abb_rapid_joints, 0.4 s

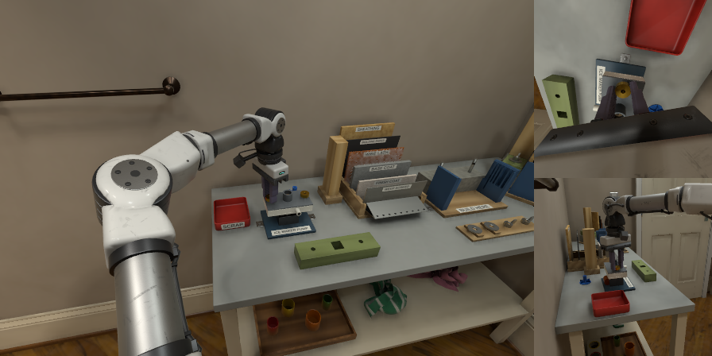R joints -6 112 102 72 65 86 -160, 767 -311 907, -1 -1 -100, 99 12 -1, 25. Torso joints 528. Camera 250 -41 1341, 75 -38 -54, -45 -89 0
MoveAbsJ [-5.8,112.2,101.5,72.1,64.7,86.1,-160.2], vmax, fine, tool0;
g_MoveTo 25.4;
Set_torso [528.4];

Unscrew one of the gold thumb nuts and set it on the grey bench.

MoveAbsJ [-5.9,110.9,99.9,71.9,66.5,87.3,-143.4], vmax, fine, tool0;
g_MoveTo 40.4;
